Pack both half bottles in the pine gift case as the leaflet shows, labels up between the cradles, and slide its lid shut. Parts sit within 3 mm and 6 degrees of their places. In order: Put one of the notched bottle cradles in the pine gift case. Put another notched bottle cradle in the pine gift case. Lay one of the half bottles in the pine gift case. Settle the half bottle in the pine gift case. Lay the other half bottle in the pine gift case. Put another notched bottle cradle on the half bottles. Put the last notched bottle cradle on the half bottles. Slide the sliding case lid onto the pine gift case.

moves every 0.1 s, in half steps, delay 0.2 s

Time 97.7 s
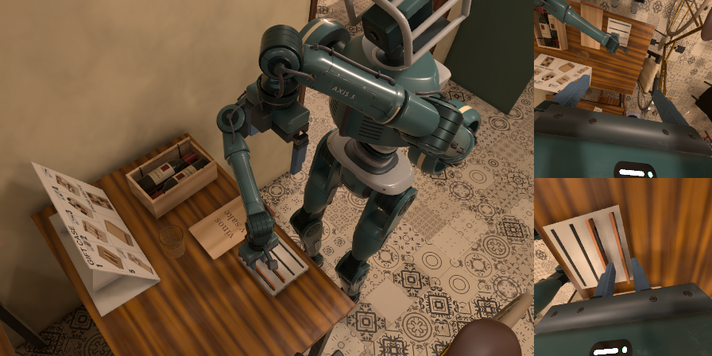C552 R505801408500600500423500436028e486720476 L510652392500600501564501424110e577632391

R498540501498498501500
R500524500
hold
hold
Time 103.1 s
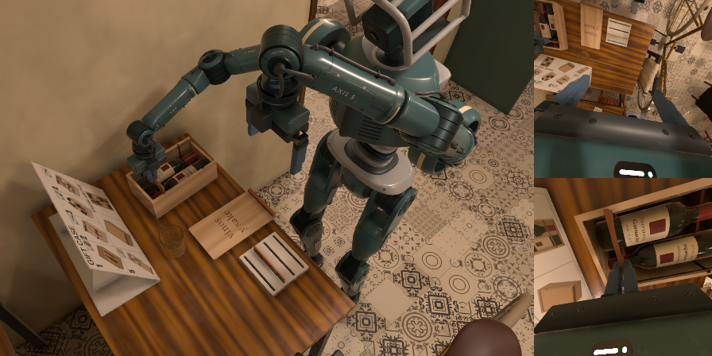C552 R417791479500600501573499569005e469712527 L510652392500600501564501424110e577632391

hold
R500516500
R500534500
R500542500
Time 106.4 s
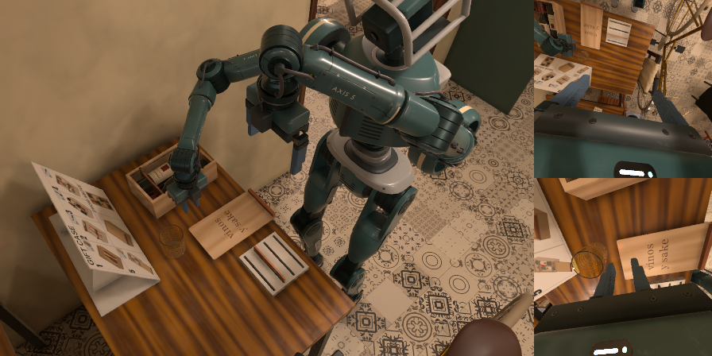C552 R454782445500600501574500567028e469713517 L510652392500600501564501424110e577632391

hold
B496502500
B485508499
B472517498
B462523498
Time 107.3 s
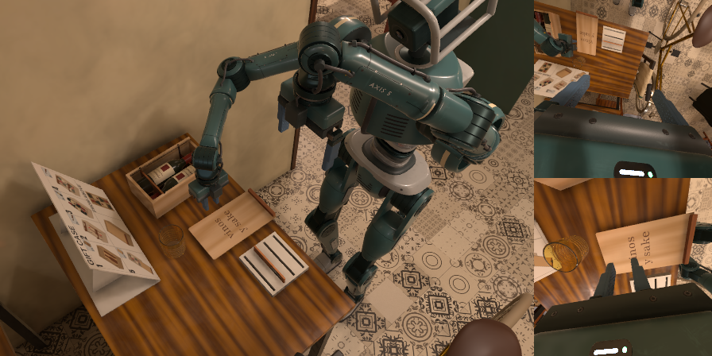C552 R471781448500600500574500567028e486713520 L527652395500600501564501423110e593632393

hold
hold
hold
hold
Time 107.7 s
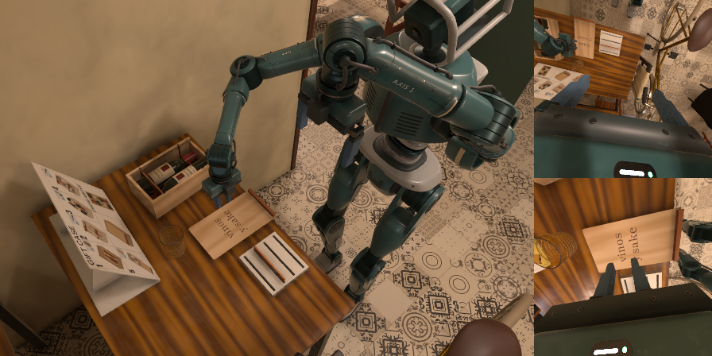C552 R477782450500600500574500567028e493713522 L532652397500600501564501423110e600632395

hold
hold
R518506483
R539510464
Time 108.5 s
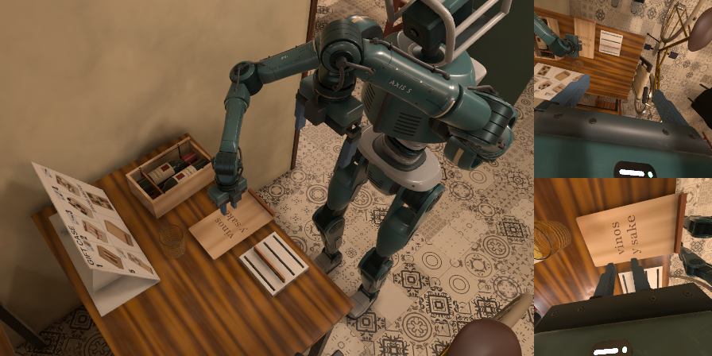C552 R484783443500600500574500567028e494715516 L532652397500600501564501423110e599632395

R581526424500502500500
R578530426
R569536436498502501500
R556538448
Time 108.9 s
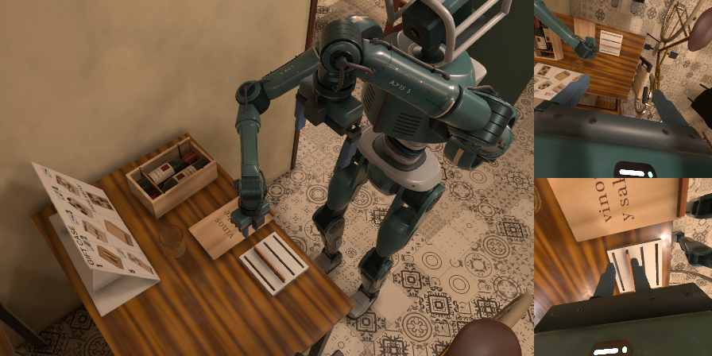C552 R501789426500600501575500566028e500721500 L532652397500600501564501423110e599632395

R531542469
R512542489
R502526499
R500508500499500498500
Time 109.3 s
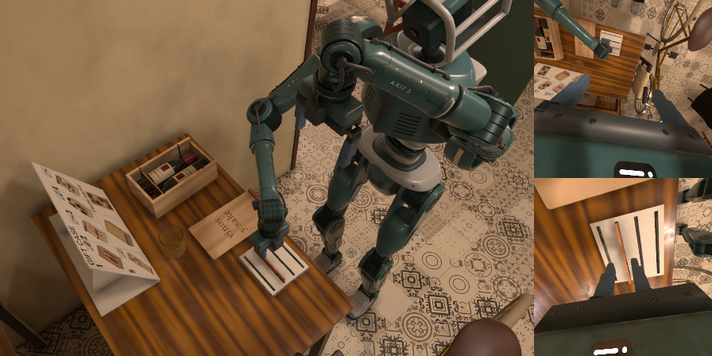C552 R513797415500600500576500565028e508725488 L532652397500600501564501423110e599632395

hold
hold
R499528498
R499554498
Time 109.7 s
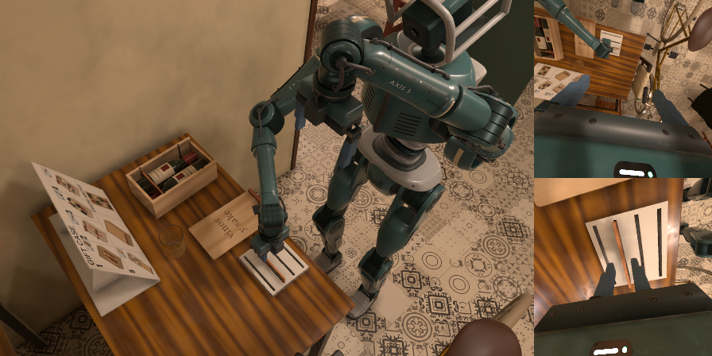C552 R513801415500600500576500565028e509727488 L532652397500600501564501423110e599632395

R500556500
R499540498
R500522500
hold
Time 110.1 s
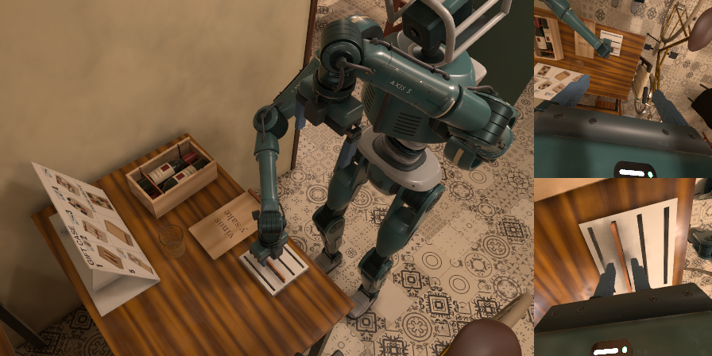C552 R513809415501600500576500565028e513730486 L532652397500600501564501423110e599632395

hold
R500500500500502500472
hold
R500500500500500500500
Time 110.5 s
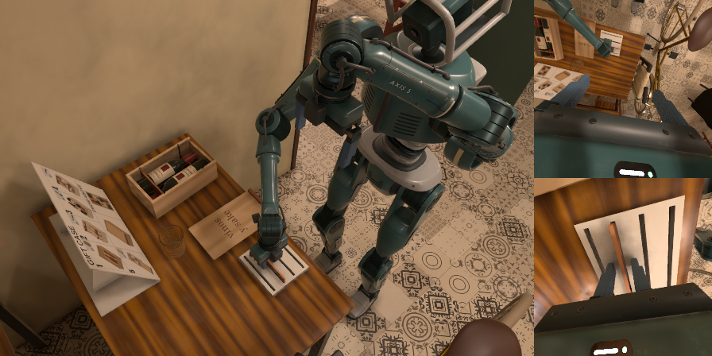C552 R513812415500600500576500565028e514731485 L532652397500600501564501423110e599632395

hold
hold
hold
R500496500
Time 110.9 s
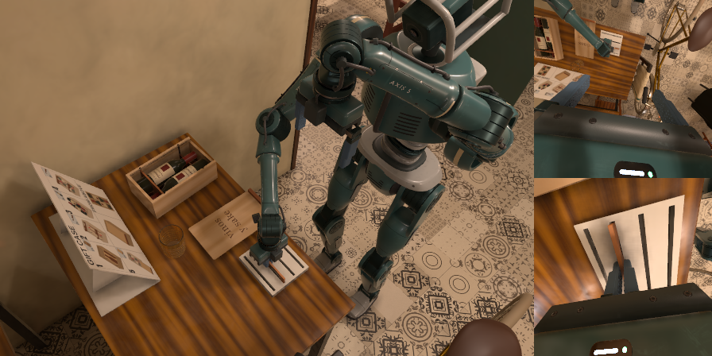C552 R513812415500600500576500565006e514731485 L532652397500600501564501423110e599632395

R500472500
R498444501
R496416505
R492398514
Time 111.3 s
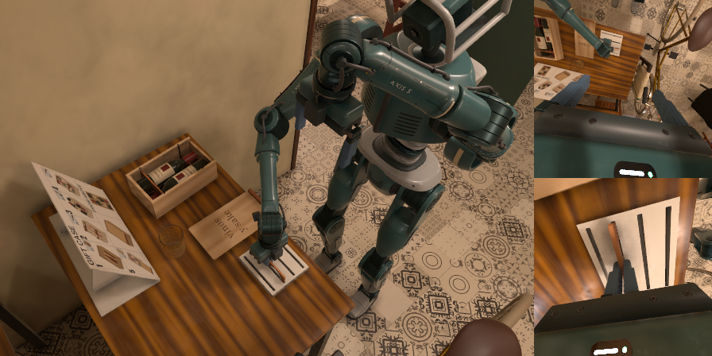C552 R513808415500600500576500565005e513730486 L532652397500600501564501423110e599632395

R475398533500498500500
R456412557
R441436579502498499500
R432460591502498499500e457468591
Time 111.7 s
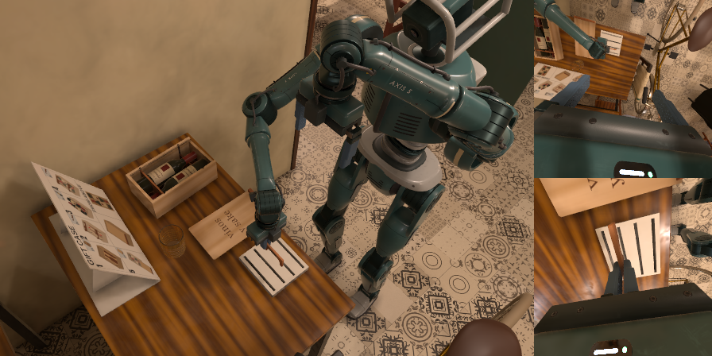C552 R509787420500600499576501565005e504723492 L532652397500600501564501423110e599632395

R428480596
R427492599502498499500
R427500599502496499500
R426502597
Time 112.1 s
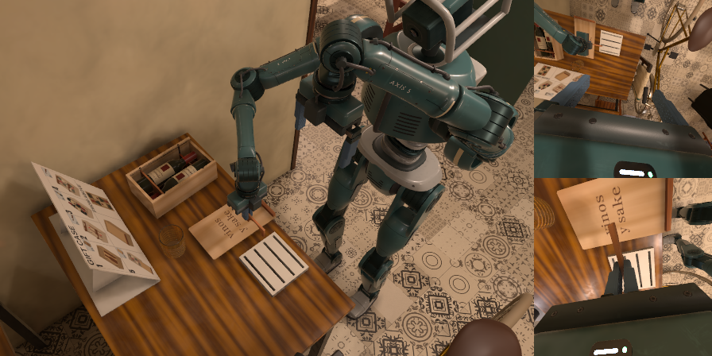C552 R495779440500600500575500566005e494716512 L532652397500600501564501423110e599632395

R426500597500498500500
R425500600500498500500
R427500599500498500500
R426500597
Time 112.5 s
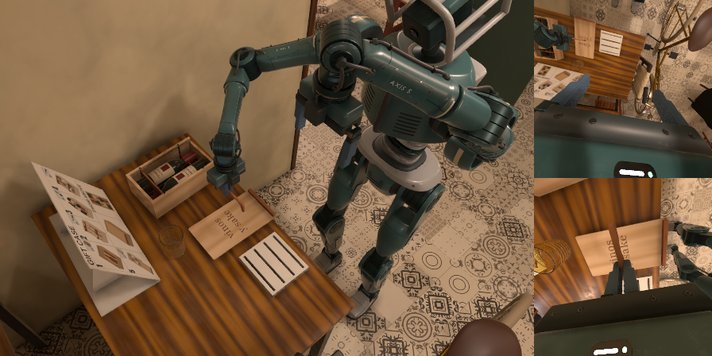C552 R479779461501600500574500568005e493712531 L532652397500600501564501423110e599632395

R426502597500498500500
R427506599
R426510597501498502500
R428514593501498502500
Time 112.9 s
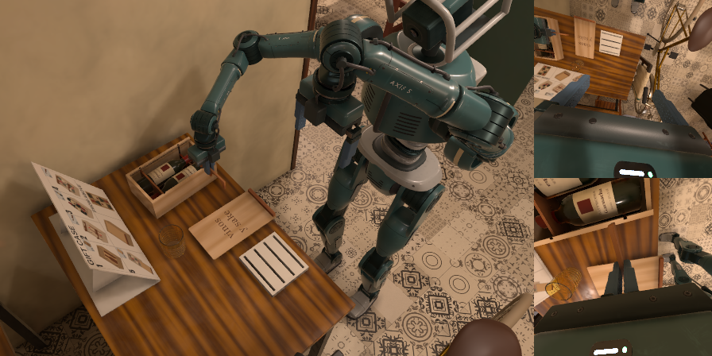C552 R463780482501600500573500569005e494708546 L532652397500600501564501423110e599632395

R439520583
R450526570500498500500
R460526552
R471520537
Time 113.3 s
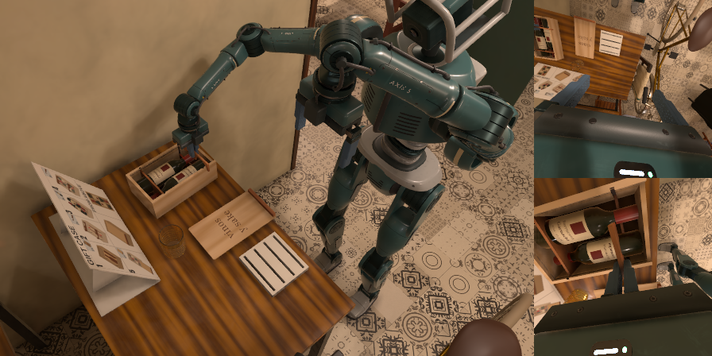C552 R449784501501600500572500570005e497706554 L532652397500600501564501423110e599632395

R486510520
hold
R500500500
hold
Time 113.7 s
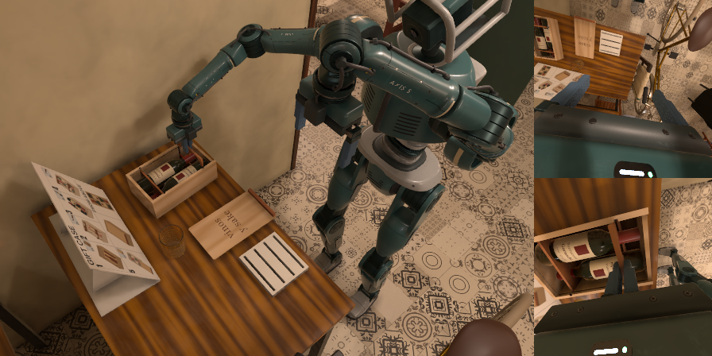C552 R444787508501600500571500570005e497707554 L532652397500600501564501423110e599632395

hold
R500500500
R500502500
R501506502e497494499
R502510503500502500500
R500510504
R502510503
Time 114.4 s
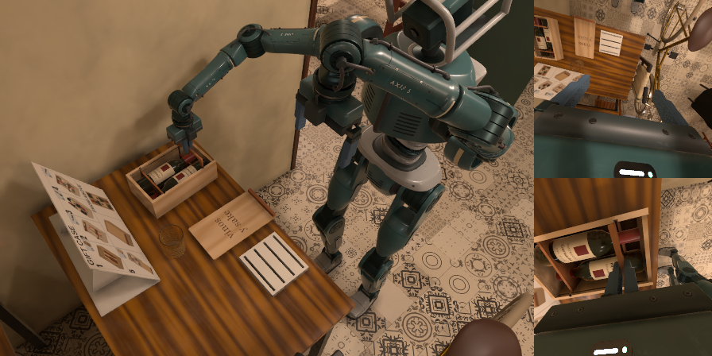C552 R444788508501600500571500570005e497706554 L532652397500600501564501423110e599632395

R500510500
R500512500
R500512500
R500510500
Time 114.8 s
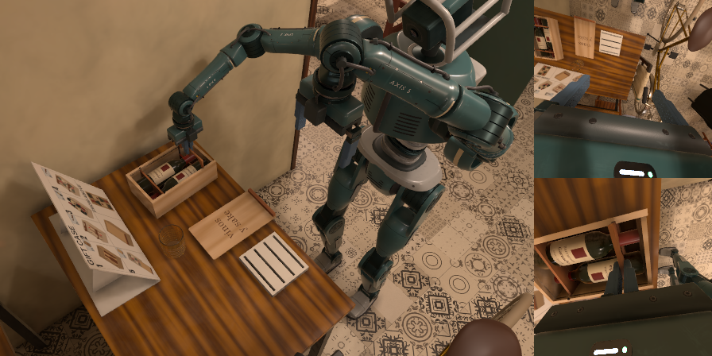C552 R444790509501600500572500569005e497707553 L532652397500600501564501423110e599632395

R500506500
R500504500
hold
hold
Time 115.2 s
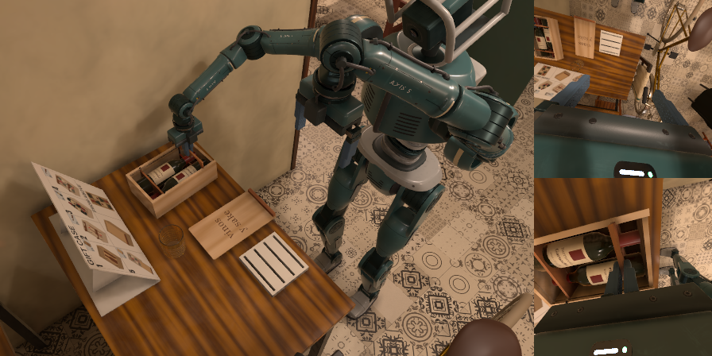C552 R444792509501600500572500569005e497708553 L532652397500600501564501423110e599632395

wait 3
R499498498
hold
hold
R500516500500500500500
R500534500
R500542500
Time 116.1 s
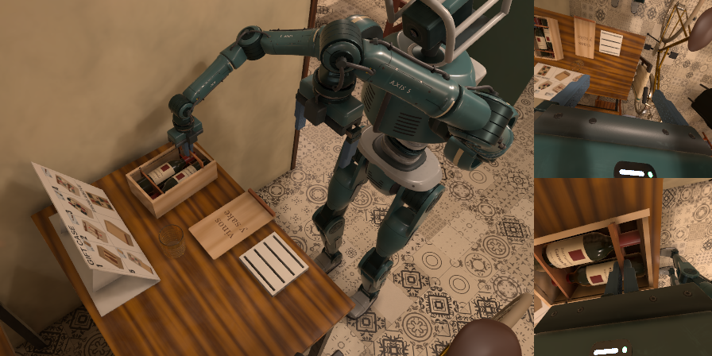C552 R444792509501600500572499569005e497708553 L532652397500600501564501423110e599632395

R500540500
R500534500
R500524500
R500512500
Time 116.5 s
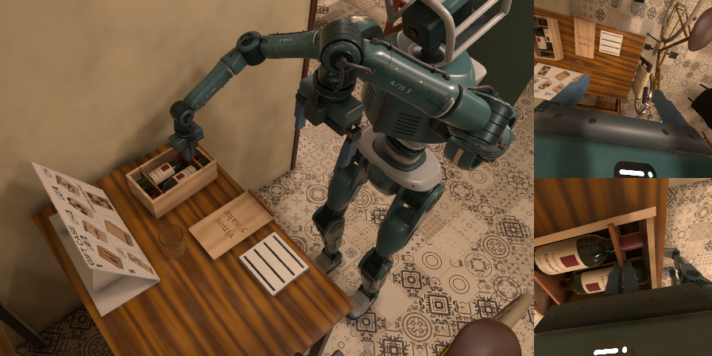C552 R444800509501600500572499569005e497712550 L532652397500600501564501423110e599632395

hold
hold
R500504500500500500525
hold
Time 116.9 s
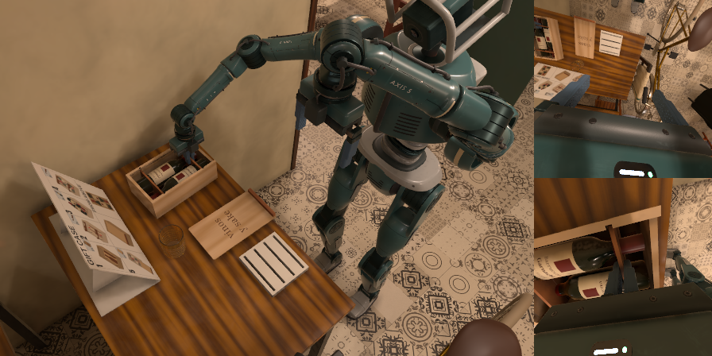C552 R444803509501600500572499569005e497713548 L532652397500600501564501423110e599632395

hold
hold
hold
hold
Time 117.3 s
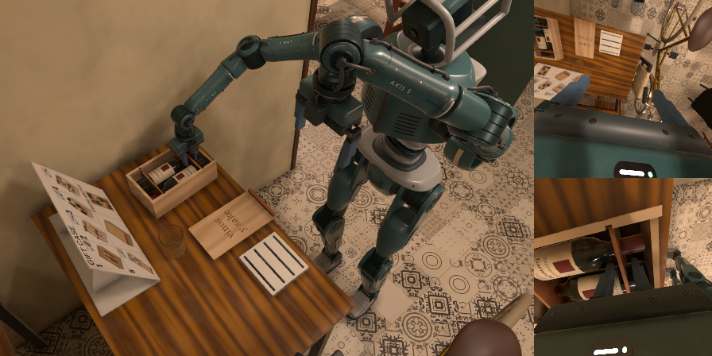C552 R444803509501600500572499569030e497713548 L532652397500600501564501423110e599632395

R498494501
R498470501
R505446497
R528434484
R555440467
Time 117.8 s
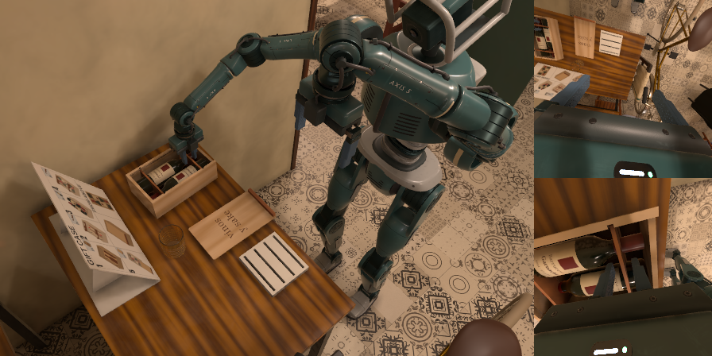C552 R444799509501600500572500569030e497712549 L532652397500600501564501423110e599632395

R584466453502502499500
R603492442502504499500
R612506437500504500500
R612510437
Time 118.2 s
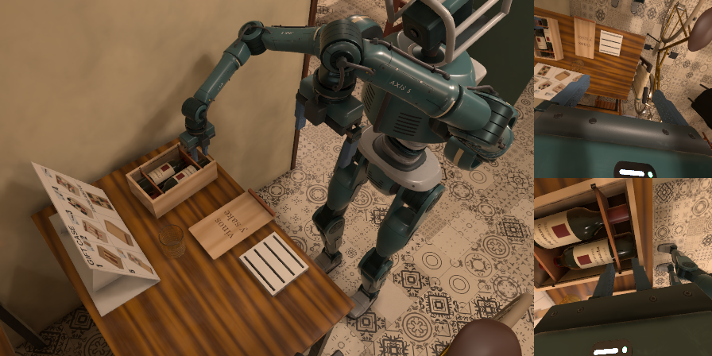C552 R458789501500600500573499569030e498706556 L532652397500600501564501423110e599632395

R611512435499502498500
R611514435499504498500
R610518438e494528464
R606520440500504500500e493532456
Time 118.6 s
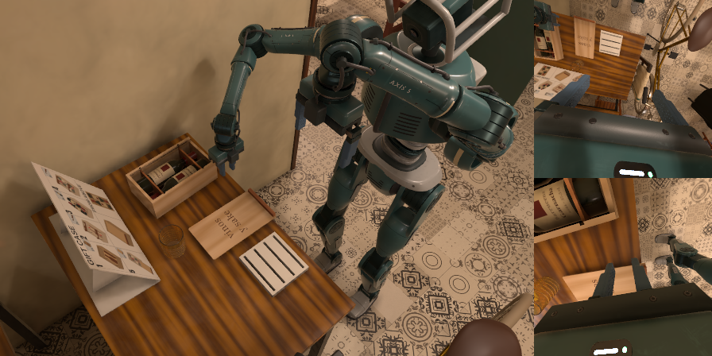C552 R482791487500600500574500567030e499709556 L532652397500600501564501423110e599632395

R597524443
R582530454
R551540472
R523544487
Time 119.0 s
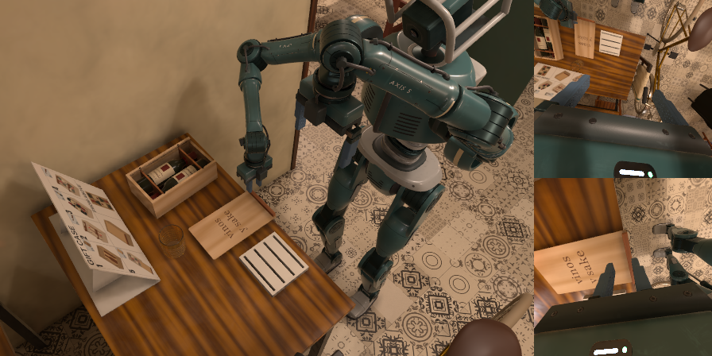C552 R504796474500600500576500565030e498716547 L532652397500600501564501423110e599632395

R505530497
R500510500
hold
hold
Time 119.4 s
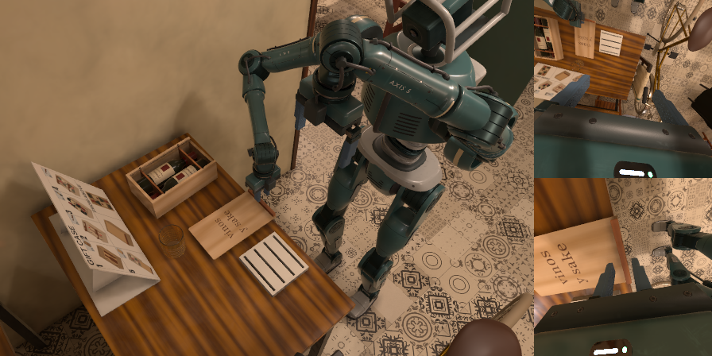C552 R508803472500600500576500565030e499722542 L532652397500600501564501423110e599632395

R497524499500502500500
R497546499
R500548500
R500536500
R500520500
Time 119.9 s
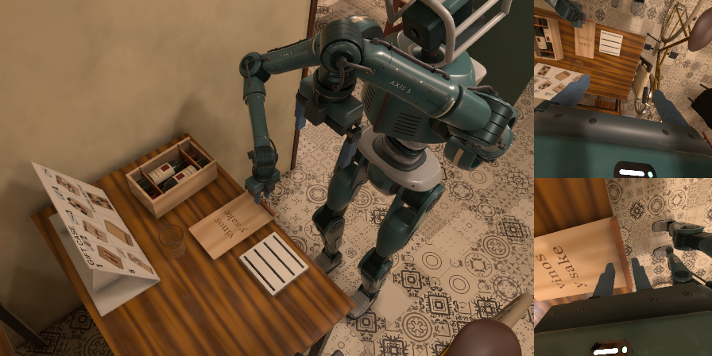C552 R508808472500600500576500565030e500724541 L532652397500600501564501423110e599632395

hold
hold
hold
R500500500500500500470
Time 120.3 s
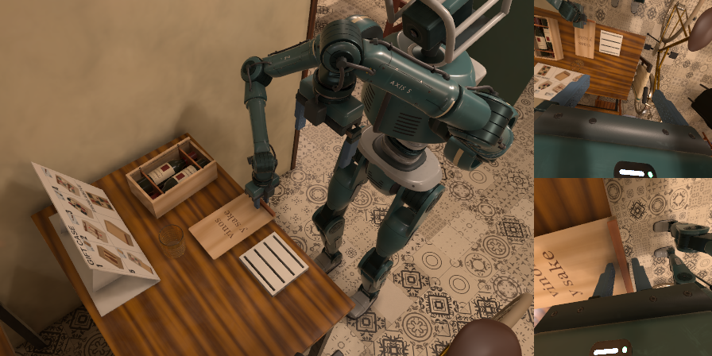C552 R508813472500600500576500565030e501726540 L532652397500600501564501423110e599632395

hold
hold
hold
hold
hold
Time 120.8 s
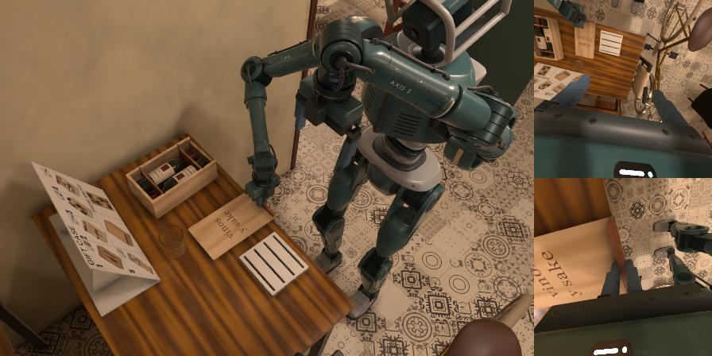C552 R508813472500600500576500565012e501726540 L532652397500600501564501423110e599632395

R500486500
R500460500
R498428501e485464513
R498402501
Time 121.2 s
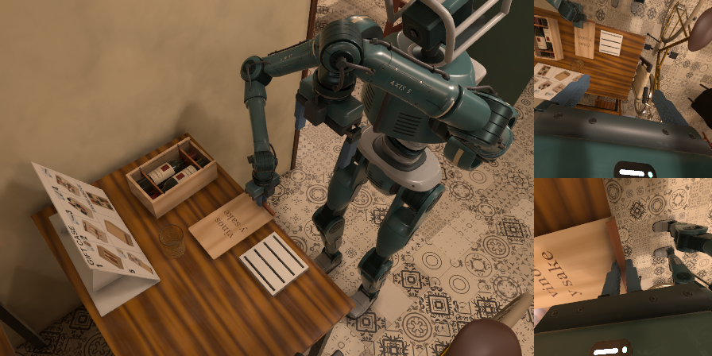C552 R508810472500600500576500565011e501726540 L532652397500600501564501423110e599632395

R498388505
R497382511
R494382522
R490384535500502500500
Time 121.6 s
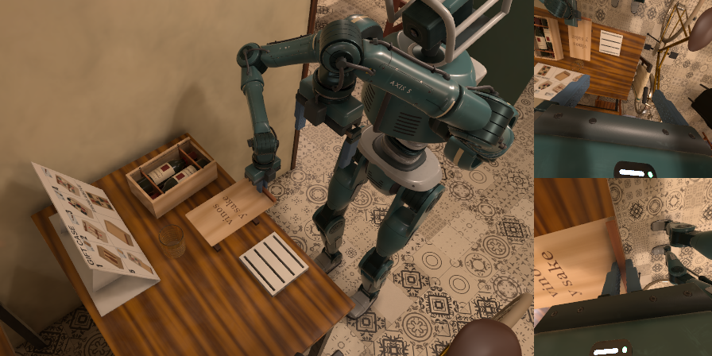C552 R508789473500600500576500565011e498717544 L532652397500600501564501423110e599632395

R484396553
R477414573
R471440592
R469468607
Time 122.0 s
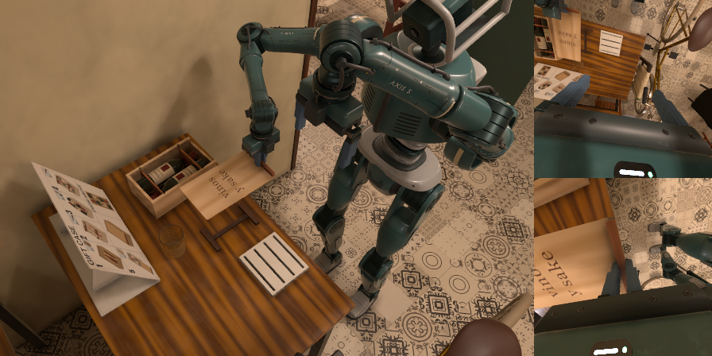C552 R505765482500600500577500564011e497706554 L532652397500600501564501423110e599632395

R471488615
R475498619
R488500621
R502500621500502500500e596424568
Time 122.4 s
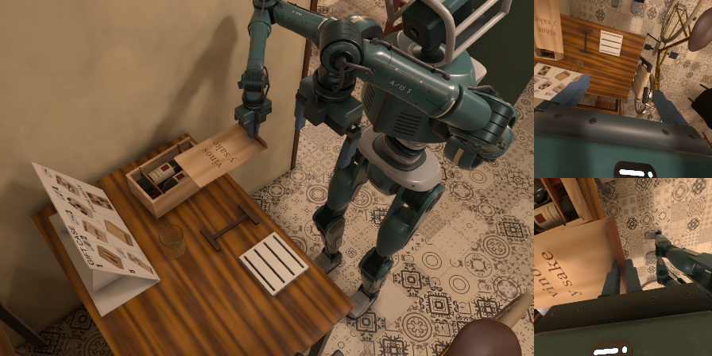C552 R499759505500600500577500564011e508691575 L532652397500600501564501423110e599632395

R514504618e598432552
R526512616501502502500e598434539
R530530610e579444522
R524556596e546464508
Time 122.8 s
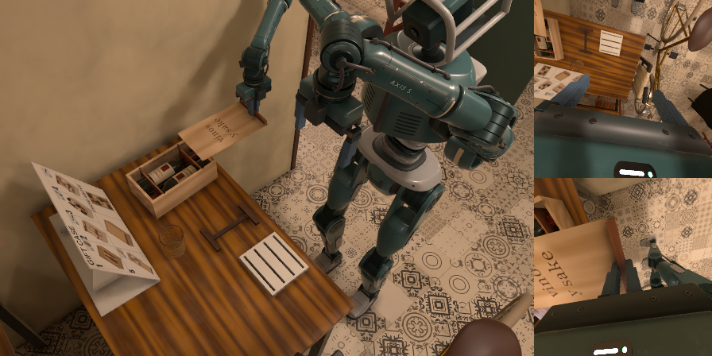C552 R500760531500600499577500563011e529674590 L532652397500600501564501423110e599632394

R517580582e513490502
R510594570
R505594557
R503586546
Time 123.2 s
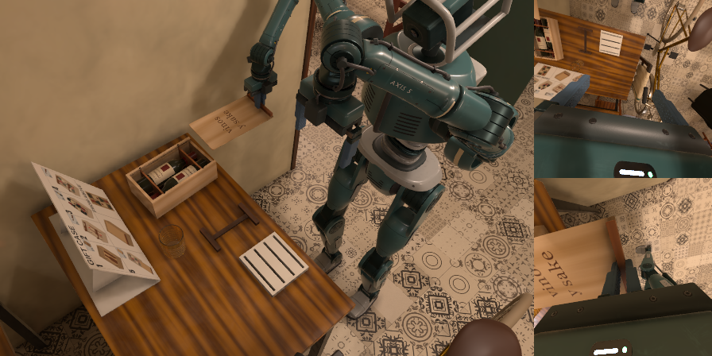C552 R505774551500600500578500563011e540666593 L532652397500600501564501423110e599632395

R503570533
R501554522500502500500
R499534514
R498514505
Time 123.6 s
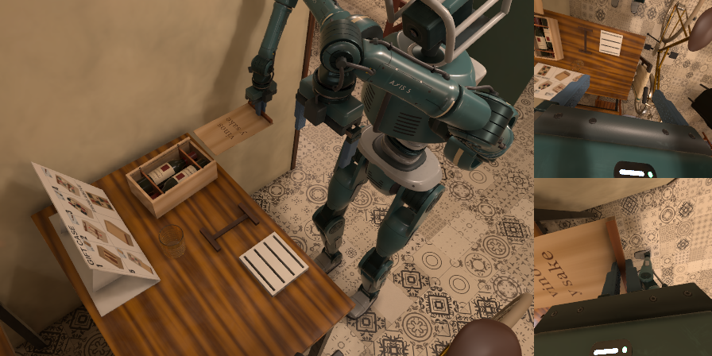C552 R506791560500600500578500563011e532672591 L532652397500600501564501423110e599632395

hold
hold
R499498498
R495498496
R493498492
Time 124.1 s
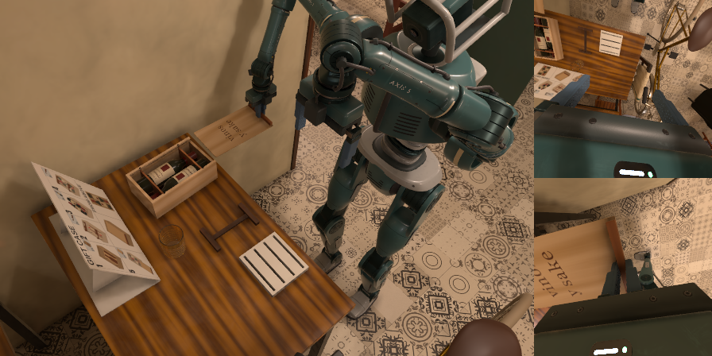C552 R506794561500600500578500562011e529674591 L532652397500600501564501423110e599632395

R492498491
R492498491
R492498491
R493498492500500500500
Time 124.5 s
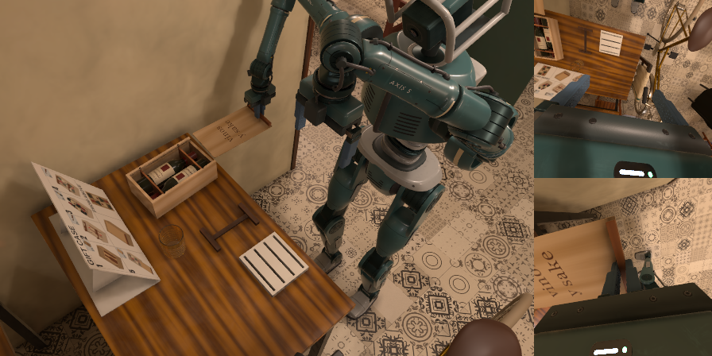C552 R505794560500600500578500562011e529675590 L532652397500600501564501423110e599632395

R493500492
R493504492
R494506494
R498508497
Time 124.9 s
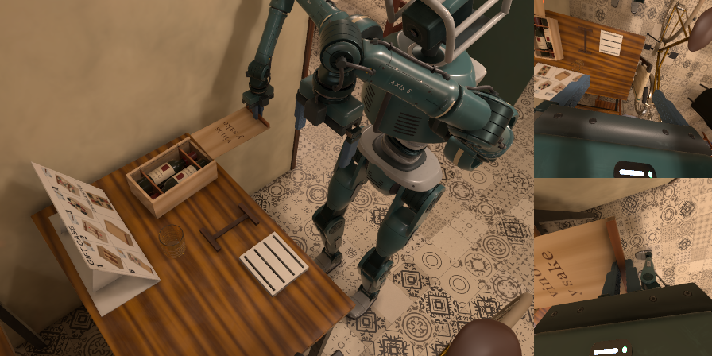C552 R503794558501600500578499562011e528676590 L532652397500600501564501423110e599632395

R501510497
R504508495
R508502493
R506500494502498499500
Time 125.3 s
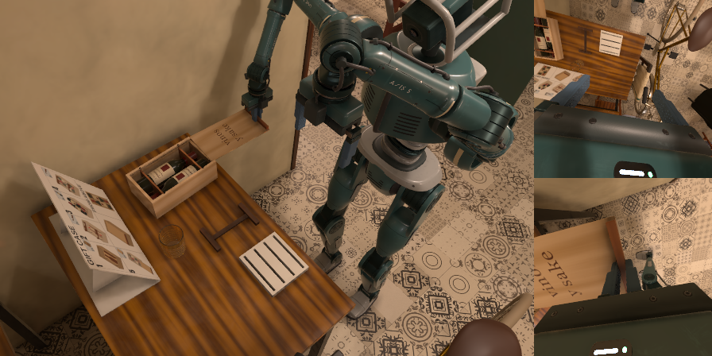C552 R502796557500600500578500562011e526677589 L532652397500600501564501423110e599632395

R502500495502496499500
R496500497499494498500
R492500502500494500500
R490500503500494500500
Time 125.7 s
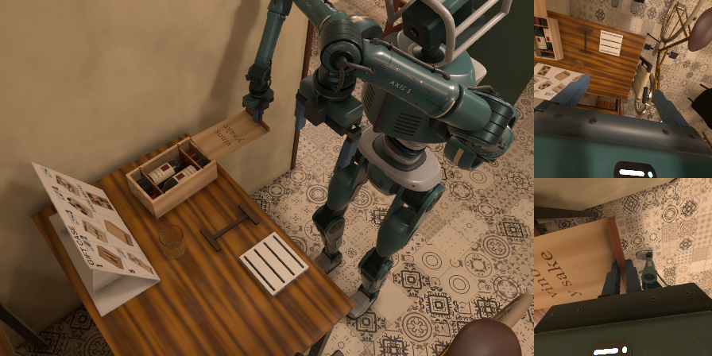C552 R503796556500600500578500563011e526678589 L532652397500600501564501423110e599632395

R489500501500494500500
R488500502500494500500
R488500502500494500500
R490498503500496500500
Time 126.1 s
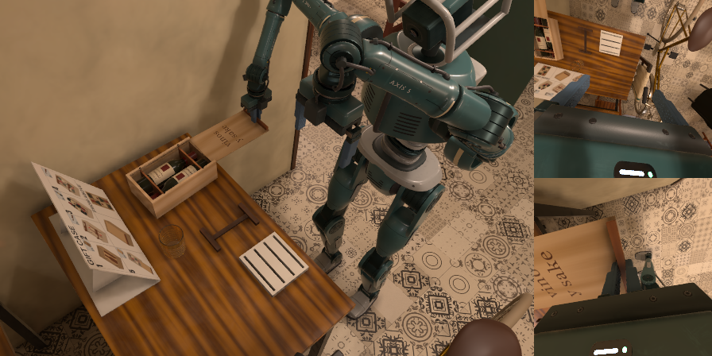C552 R501796557501600500575499566011e525678589 L532652397500600501564501423110e599632395

R489498501500496500500
R490498499500496500500
R489498497
R490498494500498500500
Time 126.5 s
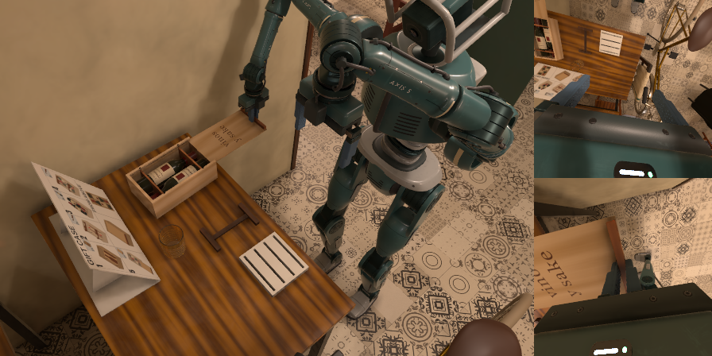C552 R499796557501600500573499568011e525678589 L532652397500600501564501423110e599632395

R490496494
R492496493
R493498495
hold
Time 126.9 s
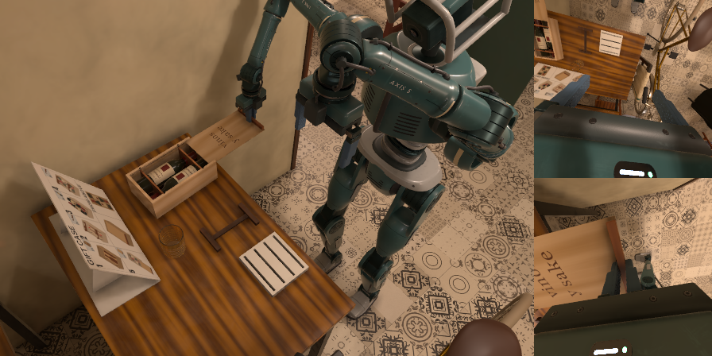C552 R497796556501600500572499569011e524679588 L532652397500600501564501423110e599632395

hold
hold
R483500482
R463500463
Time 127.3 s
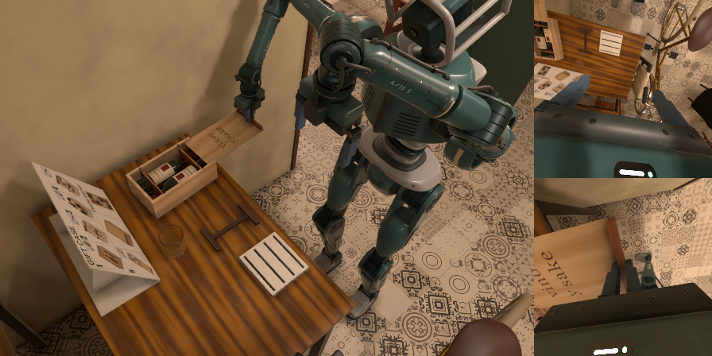C552 R496795556501600500572499569011e524679588 L532652397500600501564501423110e599632395

R446498450
R441498444
R440498442
R440500442
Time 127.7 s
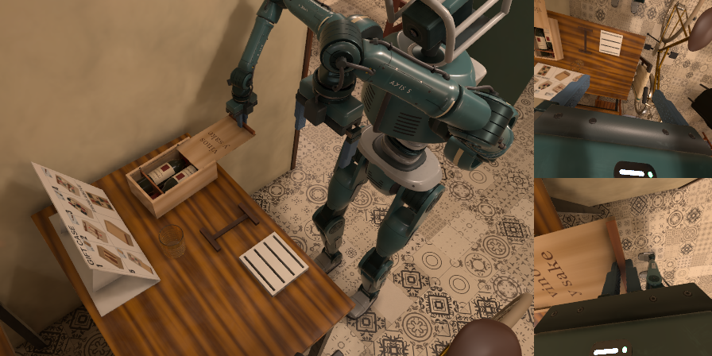C552 R487795547501600501572499569011e520683586 L532652397500600501564501423110e599632395

R440500442
R440498442
R440498442
R439498440
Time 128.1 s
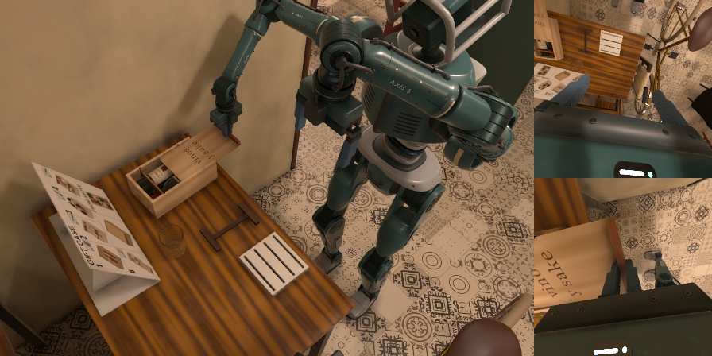C552 R474796535501600501572499569011e512691579 L532652397500600501564501423110e599632395

R440498442e462524448
R445498446
R454498455499500503500
R467498466
